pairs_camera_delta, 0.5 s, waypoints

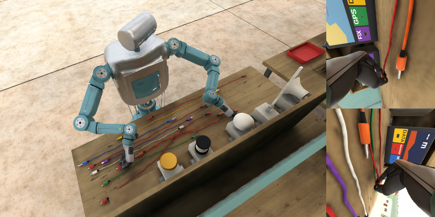R -241 329 972, -63 71 30, 52 68 -52, 1, tips 15 36 124, 16 60 125, 6 44 66. L 471 25 1126, 76 7 64, -40 -73 55, 4, tips 15 -32 124, 16 -58 125, 6 -44 65. Base. Camera 995, -7 -58 -81

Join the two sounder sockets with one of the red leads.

R: position x=-6 y=-54 z=-59 rotation rx=-1.0 ry=-7.1 rz=-10.2 grip=-1 thumb thumb_x=+2 thumb_y=+14 thumb_z=-5 index index_x=+2 index_y=-13 index_z=-5 middle middle_x=+0 middle_y=+1 middle_z=-3 | L: position x=-36 y=-61 z=-52 rotation rx=+1.3 ry=+7.1 rz=+9.8 grip=-3 thumb thumb_x=+1 thumb_y=-8 thumb_z=-2 index index_x=+1 index_y=+7 index_z=-2 middle middle_x=+0 middle_y=+0 middle_z=-1 | base forward=+0 left=+0 turn_left=+0.0
